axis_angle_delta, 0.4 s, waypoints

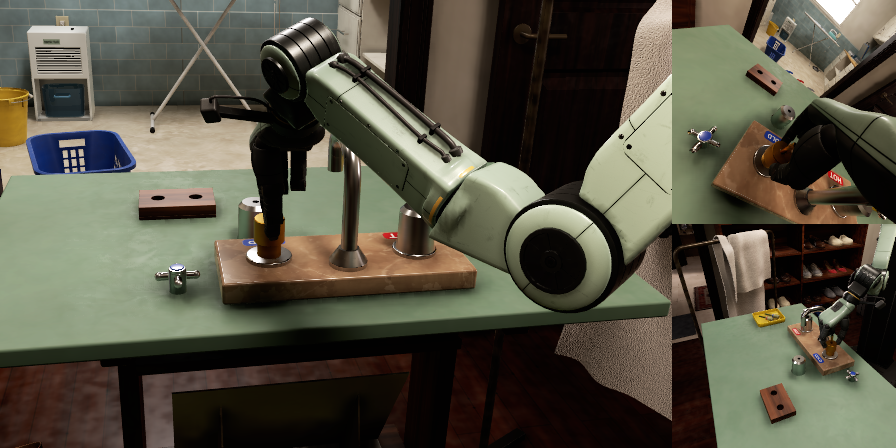R 697 92 891, -1 0 -100, 91 -41 -1, 22, tips 21 28 148, 20 86 151, 8 53 78, -13 50 71. Base. Camera -119 558 1278, 76 -53 -39, -56 -83 4

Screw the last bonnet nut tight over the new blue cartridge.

position: 0.1 0.0 -0.1; rotation: 0.01 0.00 1.00 32.1; gripper: 3.1; thumb: 0.0 -0.6 0.0; index: 0.0 0.7 -0.1; middle: 0.0 0.0 0.7; ring: 0.0 -0.1 0.6
base: 0.0 0.0 0.0
